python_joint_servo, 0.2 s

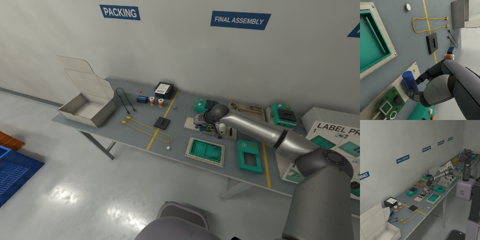R joints 90 31 81 95 -99 -48 -33, 543 28 94, 42 -19 -89, 1 98 -20, 6, tips 13 25 104, 13 50 105, 5 38 53, -9 35 48. Torso joints 751. Base. Camera 125 21 619, 61 19 -77, 30 -95 0
arm.servo_j([1.575, 0.540, 1.416, 1.652, -1.734, -0.844, -0.570])
arm.gripper.move(0.006)
arm.move_thumb(0.013, 0.025, 0.104)
arm.move_index(0.013, 0.050, 0.105)
arm.move_middle(0.005, 0.038, 0.053)
arm.move_ring(-0.009, 0.035, 0.048)
torso.move(0.751)
base.move(0.000, 0.000, 0.000)

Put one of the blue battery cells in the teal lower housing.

arm.servo_j([1.647, 0.698, 1.347, 1.919, -1.832, -0.979, -0.464])
arm.gripper.move(0.000)
arm.move_thumb(0.015, 0.041, 0.099)
arm.move_index(0.016, 0.035, 0.100)
arm.move_ring(-0.009, 0.036, 0.047)
torso.move(0.752)
